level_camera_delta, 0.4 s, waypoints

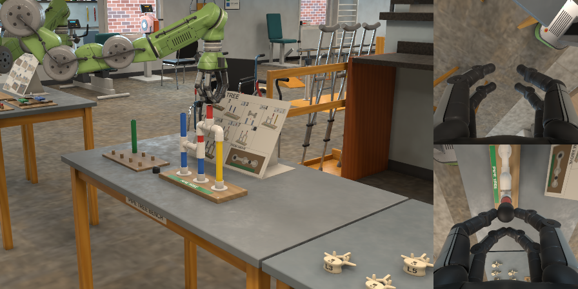R -13 299 1674, 0 100 0, 78 0 63, 23, tips 18 -19 147, 18 20 146, -18 6 146, -18 -4 146. L -680 281 2349, 0 100 0, -36 0 -93, 33, tips 18 25 146, 18 -25 147, -18 -24 147, -18 24 147. Base. Camera 1467, 0 26 97, 100 0 0

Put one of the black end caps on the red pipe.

R500518501500500500485t500517493i500475489m500477487r500523486 L500499500500500500499t500500500i500500500m500500500r500500500 B500500500
